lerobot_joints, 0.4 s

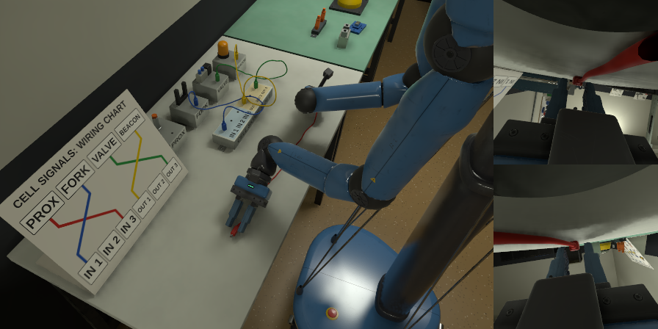R joints -10 -9 83 -56 -97 -68, 329 -356 23, -11 -86 -50, 99 -13 0, 26. L joints -26 2 72 -56 -98 -67, 413 256 23, 11 86 -50, -99 13 0, 26. Torso joints 804. Base. Camera 182 736 886, 25 -60 -76, -93 -37 -1
{"right_j1.pos": -10.5, "right_j2.pos": -8.6, "right_j3.pos": 83.2, "right_j4.pos": -56.2, "right_j5.pos": -97.2, "right_j6.pos": -67.7, "right_grip.pos": 28, "left_j1.pos": -26.2, "left_j2.pos": 1.7, "left_j3.pos": 72.4, "left_j4.pos": -56.1, "left_j5.pos": -97.7, "left_j6.pos": -66.8, "left_grip.pos": 28, "t1.pos": 804.3, "forward.pos": 0.0, "left.pos": 0.0, "turn_left.pos": 0.0}

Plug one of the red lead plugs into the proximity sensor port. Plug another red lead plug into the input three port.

{"right_j1.pos": -10.5, "right_j2.pos": -8.2, "right_j3.pos": 81.8, "right_j4.pos": -55.9, "right_j5.pos": -96.5, "right_j6.pos": -66.8, "right_grip.pos": 28, "left_j1.pos": -26.2, "left_j2.pos": 2.3, "left_j3.pos": 70.5, "left_j4.pos": -55.8, "left_j5.pos": -96.8, "left_j6.pos": -65.8, "left_grip.pos": 28, "t1.pos": 804.2, "forward.pos": 0.1, "left.pos": 0.0, "turn_left.pos": 0.0}
